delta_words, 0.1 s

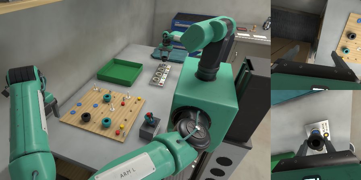R 269 656 1356, 1 100 -1, 91 -1 -40, 53. L -324 488 422, -1 100 0, 35 0 94, 110. Camera 767, 1 60 80, 100 -2 0

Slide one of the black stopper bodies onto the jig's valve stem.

R left 1 down 11 tipaway 0 close 9 L right 0
